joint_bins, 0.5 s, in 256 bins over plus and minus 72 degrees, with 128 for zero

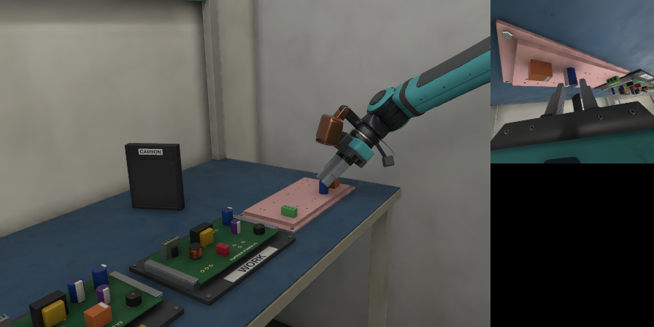R joints 33 -4 123 54 52 -94, 619 -198 53, 61 35 -71, -50 87 0, 28. Camera 420 795 391, 36 -89 -28, -93 -37 -4

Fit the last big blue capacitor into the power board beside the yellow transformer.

128 128 128 128 127 127 50
